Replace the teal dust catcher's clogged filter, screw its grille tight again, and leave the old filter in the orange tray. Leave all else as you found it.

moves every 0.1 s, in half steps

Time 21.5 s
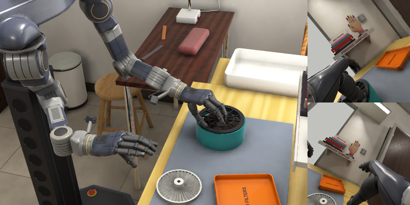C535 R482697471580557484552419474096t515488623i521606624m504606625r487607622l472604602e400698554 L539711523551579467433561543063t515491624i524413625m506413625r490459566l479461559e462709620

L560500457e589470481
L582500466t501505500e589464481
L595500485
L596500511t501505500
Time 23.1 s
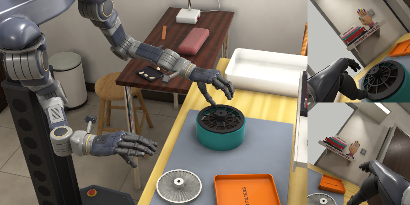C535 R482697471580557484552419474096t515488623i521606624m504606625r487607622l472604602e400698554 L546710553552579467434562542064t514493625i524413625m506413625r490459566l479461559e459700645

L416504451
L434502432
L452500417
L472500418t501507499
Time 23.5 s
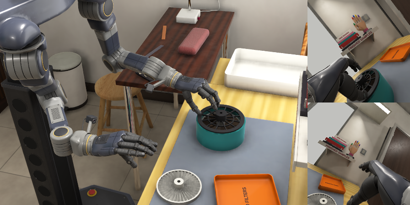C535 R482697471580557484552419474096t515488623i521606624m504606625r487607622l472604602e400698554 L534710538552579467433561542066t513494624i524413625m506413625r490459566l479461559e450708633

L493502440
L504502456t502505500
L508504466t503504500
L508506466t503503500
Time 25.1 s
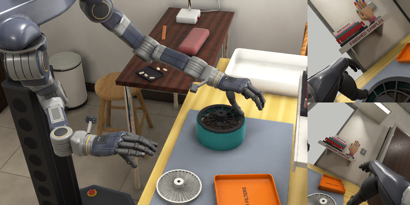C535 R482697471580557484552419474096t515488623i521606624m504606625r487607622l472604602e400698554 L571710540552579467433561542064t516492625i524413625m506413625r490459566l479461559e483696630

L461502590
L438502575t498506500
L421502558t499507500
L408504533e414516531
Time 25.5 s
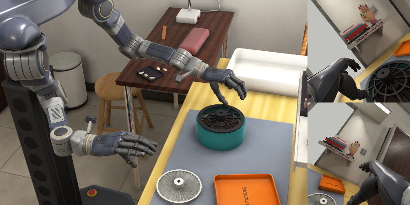C535 R482697471580557484552419474096t515488623i521606624m504606625r487607622l472604602e400698554 L557710554552579467434562542064t514493625i524413625m506413625r490459566l479461559e467699642

L403504507
L407504479e428524490
L416504457t500508499
L429502436
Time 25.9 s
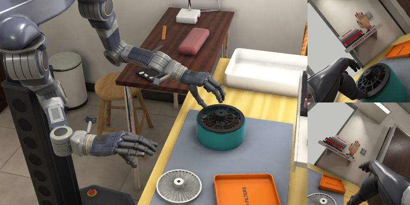C535 R482697471580557484552419474096t515488623i521606624m504606625r487607622l472604602e400698554 L538710548552579467434562542064t514492625i524413625m506413625r490459566l479461559e452704640

L448502425
L472502432t501508499
L491502445t502507499
L499500450
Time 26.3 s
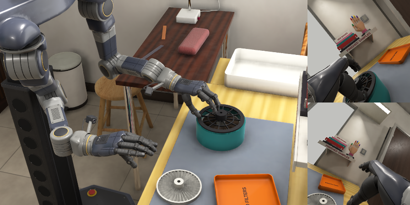C535 R482697471580557484552419474096t515488623i521606624m504606625r487607622l472604602e400698554 L534710535552579467433561543066t513495624i524413625m506413625r490459566l479461559e447711625

L500502456t503506499e480516431
L504506466t503504500
L509504474t503503500e525500487
L513502477t503504500
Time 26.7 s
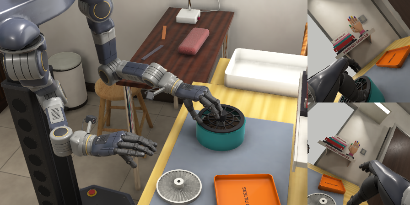C535 R482697471580557484552419474096t515488623i521606624m504606625r487607622l472604602e400698554 L535710527551579467433561543066t514495624i524413625m506413625r490459566l479461559e447712616

L515502479t503503500
L517502479t503503500e553490511
L515502479t502502500e552488509
L515502479
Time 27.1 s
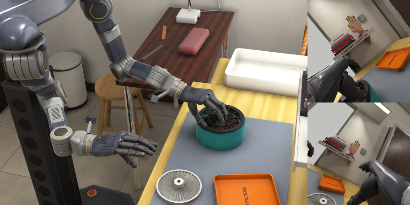C535 R482697471580557484552419474096t515488623i521606624m504606625r487607622l472604602e400698554 L538710523551579467433561543065t516493624i524413625m506413625r490459566l479461559e459710618

L533502474
L562502465t501503500
L586500473
L597500491
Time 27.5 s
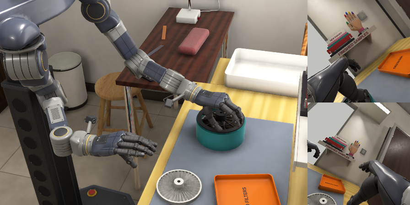C535 R482697471580557484552419474096t515488623i521606624m504606625r487607622l472604602e400698554 L552710517551580468433561543065t517493624i524413625m506413625r490459566l479461559e475705615

L595500521t500503501
L584498547
L565498560t499503500
L541500558
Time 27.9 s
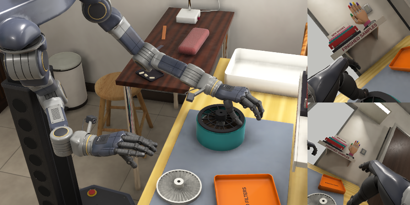C535 R482697471580557484552419474096t515488623i521606624m504606625r487607622l472604602e400698554 L568710525551579467433561543062t518491625i524413625m506413625r490459566l479461559e483700618

L520500541t497504500
L505498520t496506500
Lt497507500
Lt497507499
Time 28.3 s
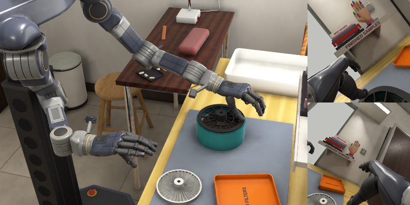C535 R482697471580557484552419474096t515488623i521606624m504606625r487607622l472604602e400698554 L570710529551579467433561542063t515491625i524413625m506413625r490459566l479461559e483699622

hold
L500492500504502504500t498507499
L502482500507502510500
L492472506511504517500t500504500e553452523
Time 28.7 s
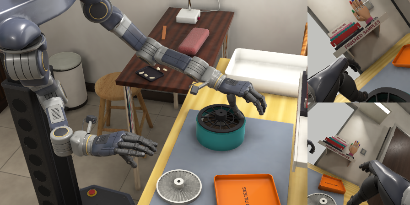C535 R482697471580557484552419474096t515488623i521606624m504606625r487607622l472604602e400698554 L570708529547583469430556545069t514497624i524413625m506413625r490459566l479461559e486696623

L469472510515506521500t501498500e549448529
L461480516519506523500t501496501
L463490514519506525500
L465498514519504525500
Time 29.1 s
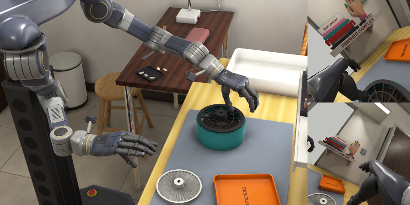C535 R482697471580557484552419474096t515488623i521606624m504606625r487607622l472604602e400698554 L562705533530593479424536554066t514494625i524413625m506413625r490459566l479461559e495686628

L461500514519504525500
L457500516519506525500
L455502518519506525500
L455502518519506527500e522468501
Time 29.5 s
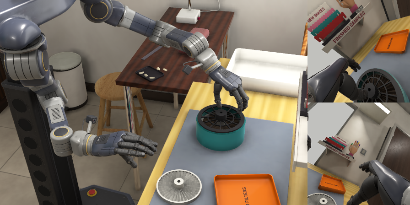C535 R482697471580557484552419474096t515488623i521606624m504606625r487607622l472604602e400698554 L552706537511599492422514561065t515494625i524413625m506413625r490459566l479461559e500680629

L457502518519506527500
L467502512515526519500
L484500505508556506500
L498498502502578500500
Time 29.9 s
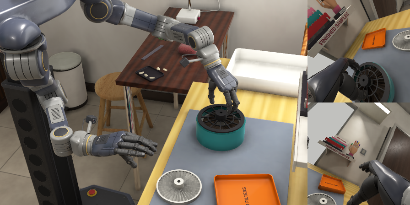C535 R482697471580557484552419474096t515488623i521606624m504606625r487607622l472604602e400698554 L546707540500600501442499582065t515494625i524413625m506413625r490459566l479461559e502675630

L500498500500588500500
L500498500498592500500
L498498500498596500500
L496498498500596500500
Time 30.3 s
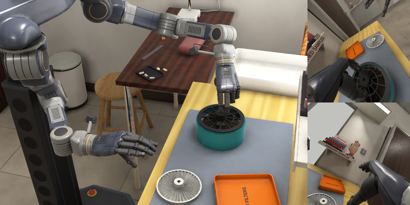C535 R482697471580557484552419474096t515488623i521606624m504606625r487607622l472604602e400698554 L547707540500600500508500600065t515494625i524413625m506413625r490459566l479461559e506671627

L496498498500590500500
L496498498498572500500e527466443
L496498498498538500500
L498498500
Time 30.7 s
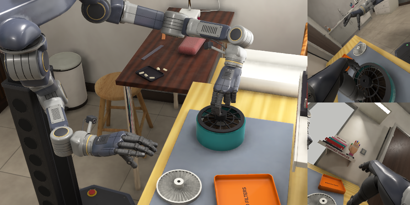C535 R482697471580557484552419474096t515488623i521606624m504606625r487607622l472604602e400698554 L546707539499600500548501588065t515494625i524413625m506413625r490459566l479461559e511665617

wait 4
L498500500
hold
L498500500
hold
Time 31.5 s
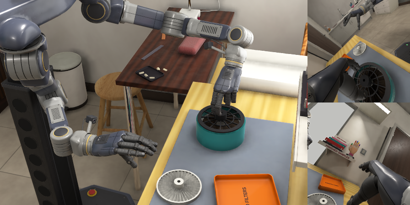C535 R482697471580557484552419474096t515488623i521606624m504606625r487607622l472604602e400698554 L547707540500600500548500588065t515494625i524413625m506413625r490459566l479461559e511665616

hold
L498516500i500503500m500503500
L496530502t500497500i500505500m500505500
L496532502i500505500m500505500
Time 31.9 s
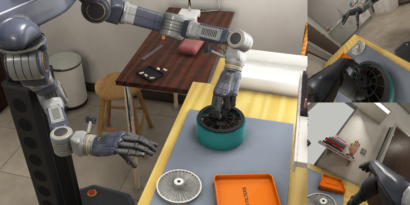C535 R482697471580557484552419474096t515488623i521606624m504606625r487607622l472604602e400698554 L546711540500600500548501588060t515492625i524417625m506417625r490459566l479461559e510667616

L498524500i500505500m500505500
L498518500t500497500i500505500m500505500
L498510500t500497500i500505500m500505500
L498504500t500497500i500505500m500505500
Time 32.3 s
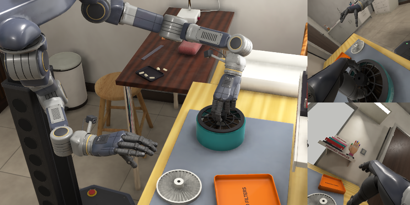C535 R482697471580557484552419474096t515488623i521606624m504606625r487607622l472604602e400698554 L547715540500600500548501588051t515489625i523423625m506423625r490459566l479461559e510669616

Lt500496500i500505500m500505500
Lt500496500i500505500m500505500
L498498500500498500500t500495500i500505500m500505500
L498498500500490500500t500495500i500505500m500505500
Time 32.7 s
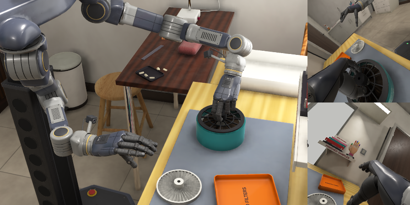C535 R482697471580557484552419474096t515488623i521606624m504606625r487607622l472604602e400698554 L547715540500600500546501589040t515484625i524429625m506429625r490459566l479461559e510669616

L498498500500476500500t500495500i500505500m500502500
L498498502502450498500t500494500i500499500m500499500e482518545
L498498504502426498500t500494500m500499500
L498496502500412500500t500498500i500502500m500501500
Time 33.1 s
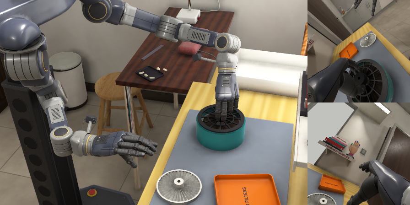C535 R482697471580557484552419474096t515488623i521606624m504606625r487607622l472604602e400698554 L547715540500600501506499600036t514478625i524428626m506428626r490459566l479461559e506673624

L498496500498406500500t501494499i499508499m500506499r500500499l500500499
L498496500498406500500t502488497i499511498m500511497r500500497l500500497
L498498500500406500500t502484496i498511497m500511496
L500498500500406500500r500500497l501500497
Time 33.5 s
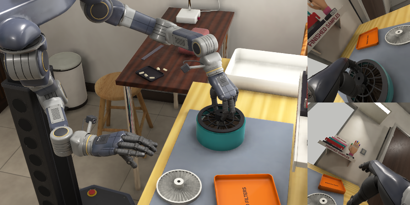C535 R482697471580557484552419474096t515488623i521606624m504606625r487607622l472604602e400698554 L546715539500600500440500580032t514478624i524431626m507430625r490459563l479460557e500678631

L498496500500402500500r500500497l501499498
L498496502500398500500t503484496l501499498
L498494502500394500500m499510497r500500497l500500498
L498494502502390500500
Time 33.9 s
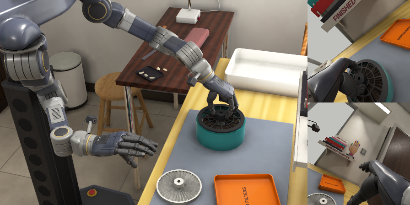C535 R482697471580557484553419474096t515488623i521606624m504606625r487607622l472604602e400698554 L547715540499600499401499517032t515477624i524431625m506430625r490459560l479460554e500683621

L498494502502388500500r500499497l500500498e519492399
L498494502502388498500
L498492502502388498500
L496496498502396500500t501484496m500508497r499499498l500499499e513462403
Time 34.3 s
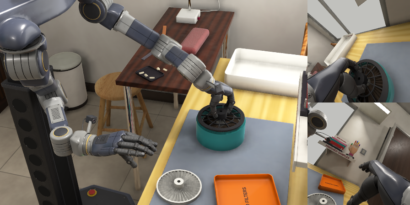C535 R482697471580557484552419474096t515488623i521606624m504606625r487607622l472604602e400698554 L547714540500600500421500438032t516478624i524431625m506431625r490459557l479460552e502682599

L494500496500418502500e535424440
L496498500500436500500e542408468
L498496502500458500500e527432477
L498496502500482500500
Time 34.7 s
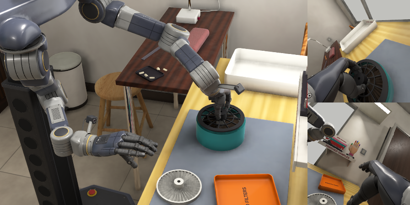C535 R482697471580557484552419474096t515488623i521606624m504606625r487607622l472604602e400698554 L547714540500600500453501412032t516478624i524431625m505431625r490458556l478459551e509666589

hold
Lt499484497r500499500l500499499
hold
hold
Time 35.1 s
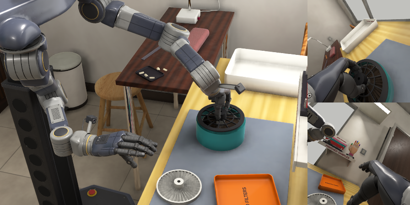C535 R482697471580557484552419474096t515488623i521606624m504606625r487607622l472604602e400698554 L547714540500600500453500412032t515478624i524431625m505431625r490457556l478458551e509666589

Ri501500500r500489501l500498501
Ri502500500m501500500r500458494l502476507
Ri502500500m502500500r502437467l506446496
Rm502500500r503450448l507440468
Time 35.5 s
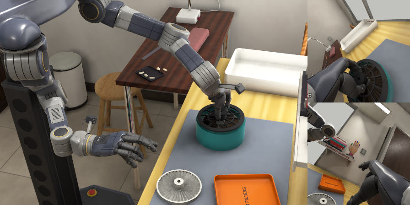C535 R482697471580557484552419474096t515488623i523605624m505606625r489549602l476561605e400698554 L547714540500600500453500412032t515478624i524431625m505431625r490457556l478458551e509666589

Rl505463455
Rl501489465
Rl500500486
Rt500501500i500498501m500499500r500501495l500501494
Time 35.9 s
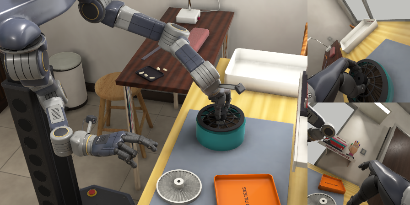C535 R482697471580557484552419474096t515488623i523606624m506606625r490539570l478538562e400698554 L547714540500600500453500412032t515478624i524431625m505431625r490457556l478458551e509666589

Rt500509501i500488501m500491500 L498494500e504490500
Rt500511501i500486501m500488500 L498488500e508480500
Rt500514501i501489500m500488500 L498478502e510474505
Rt500512500i501490500m500488500 L496472502e514462503
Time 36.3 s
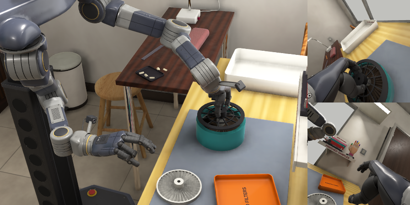C535 R482697471580557484552419474075t515502624i524591626m506593625r490540566l479539560e400698554 L547711540500600500453500412032t514478624i524431625m505431625r490457556l478458551e511662589

Rt500512500i500489500m500488500 L498456504500502496500e518448509
Rt500506500i500490500m500488500 L499436510503508486500e521430517
R508498508502494508500t500505500i500496500m500495500 L501438524505514478500e520432531
R521500523503486518500t500504500i500498500m500496500 L500460538507516476500e516450543
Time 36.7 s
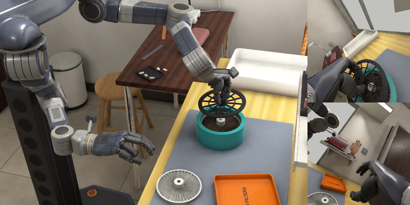C535 R483698472578561487557422475055t515511624i524580626m506581625r490540566l479539560e400698553 L547699543512599502447508416032t514478624i524431625m505431625r490457556l478458551e515649594

R532498534505482524500t500504500 L503480552507516474500
R540498540506480528500t500505500i500496500m500496500r500500499 L507490562507518472500
R546500547506480530500t501516498i499491499m500491498r500500497l500500498 L508494573507518472500
R547500549506482530500t500501500i500501500m500501500r499500500l501500500e498536418 L510494579507518472500e498486580
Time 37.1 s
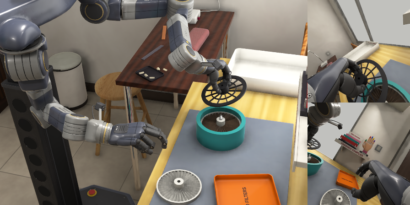C535 R492698482564577501575437482038t516522624i523574625m506574624r490540565l478539559e397706542 L550697558533594505440525424032t514478624i524432625m505431625r490457556l478458551e516646608

R549500549508482530500t500496500m500503500r500500501e504538392 L510494583507518472500e494480582
R551502551508484532500l500500501 L510494583507516472500e490478582
R551506551508486532500e512526320 L510494577507516472500e484480575
R549506551508486528500e530500319 L510494571507516474500e482480569
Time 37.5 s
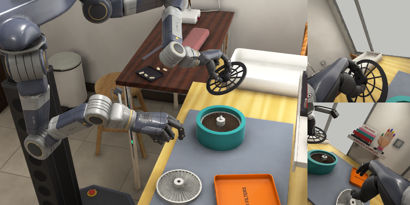C535 R503700493543589512590458489050t515515624i524580626m506579625r490540566l479539560e399714511 L553696575552585504437542434032t514478624i524432625m505431625r490457556l478458551e514641626

R553502553509488526500e563480339 L508496571507514476500e478478567
R561504561506490530500e598464357 L508496579507516474500e472478569
R572500572506490530500 L512494583507518472500e464488580
R576500576506492530500 L512496581505516472500e453508586
